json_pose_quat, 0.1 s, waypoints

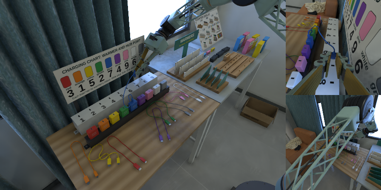R 1024 147 179, 5 77 -63, 100 -5 2, 16. Camera 370 715 744, 55 -51 -66, -69 -72 -2
{"arm": {"position": [1.024, 0.147, 0.179], "rotation": [0.290, -0.651, -0.627, -0.314], "gripper": 0.016}}

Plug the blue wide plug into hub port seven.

{"arm": {"position": [1.030, 0.147, 0.145], "rotation": [0.279, -0.665, -0.620, -0.309], "gripper": 0.000}}
